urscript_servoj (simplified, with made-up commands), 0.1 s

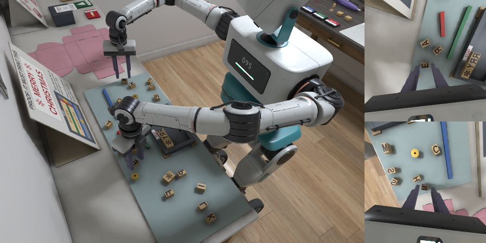R joints 108 69 -112 95 -84 85 136, 454 -417 864, 0 0 -100, 93 -36 0, 40. L joints 102 1 -117 54 -64 77 165, 566 24 847, 0 0 -100, -89 -46 0, 40. Torso joints 288. Base. Camera 692 503 1626, -35 -56 -75, -88 47 7
right: servoj([1.8931, 1.2078, -1.9471, 1.6646, -1.4639, 1.4855, 2.3651])
right: rq_move(175)
left: servoj([1.7793, 0.0146, -2.0379, 0.9503, -1.1208, 1.3372, 2.8843])
left: rq_move(175)
set_torso([0.288])
set_base([0.000, 0.000, 0.0000])

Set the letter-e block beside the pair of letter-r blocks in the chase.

left: servoj([1.7644, 0.0136, -2.0441, 0.9502, -1.1284, 1.3211, 2.8854])
set_base([0.000, 0.000, -0.0002])
